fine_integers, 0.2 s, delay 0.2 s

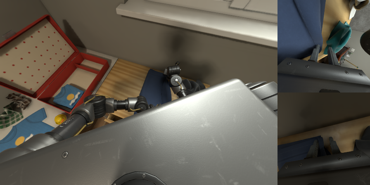R 484 -446 181, 37 -31 -88, -66 -75 -1, 36. L 105 -247 193, -49 -56 -67, -44 -50 74, 28. Base. Head -20 64. Camera 107 -22 867, 41 -15 -90, -34 -94 0
48411,-44630,18146,27012,-10258,6981,3612,10545,-24732,19272,21835,-8203,-3649,2806,0,0,0,-3501,11202

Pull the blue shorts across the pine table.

46284,-45990,21534,26730,-10103,7459,3608,12305,-25888,23007,21298,-7991,-3819,2806,35,0,1,-3472,11184
